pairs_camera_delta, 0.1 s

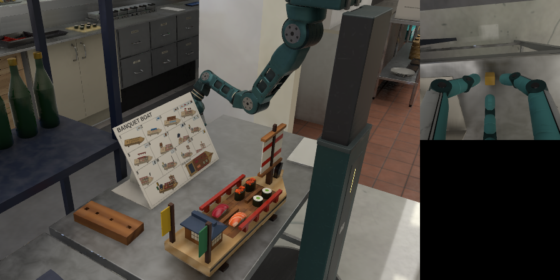R -73 -44 1774, -2 89 46, 92 -17 36, 38, tips 0 -28 152, 24 14 153, -23 14 153. Base. Camera 831, 2 -89 -46

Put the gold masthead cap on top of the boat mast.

position x=+0 y=+12 z=+5 thumb thumb_x=+0 thumb_y=+0 thumb_z=+0 index index_x=-1 index_y=+0 index_z=+0 middle middle_x=+0 middle_y=+0 middle_z=+0 | base forward=+0 left=+0 turn_left=+0.0
